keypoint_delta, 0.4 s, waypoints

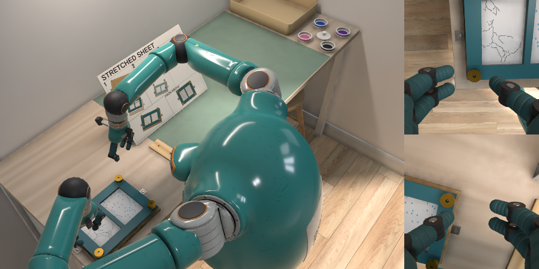R -292 1055 874, -11 99 4, 37 0 93, 40, tips 0 -29 146, 12 29 146, -12 28 147. L -349 1049 569, -12 99 7, 72 4 70, 40, tips 0 29 145, 12 -28 146, -12 -27 146. Base. Camera 1990, -1 74 67, 100 2 0

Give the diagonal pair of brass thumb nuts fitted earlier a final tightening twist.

R550446567460490509459490519t500499500i500501500m500500500 L490438505443487529464487523t500500500i500501500m500500500 B500500500
